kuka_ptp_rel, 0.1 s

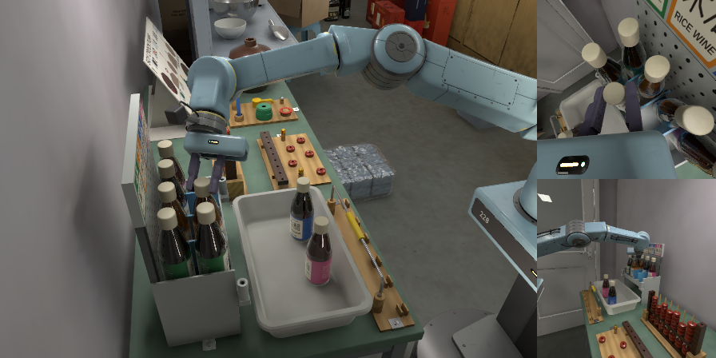R joints 29 68 49 43 -14 76 78, 798 -31 287, 32 74 -59, 92 -39 0, 27. Torso joints 573. Base. Camera 781 545 726, -15 -78 -61, -98 20 -2

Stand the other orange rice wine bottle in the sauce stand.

PTP_REL {A1 0.03, A2 -0.03, A3 0.02, A4 0.07, A5 0.02, A6 -0.04, A7 0.01}
GRIP(42.0)
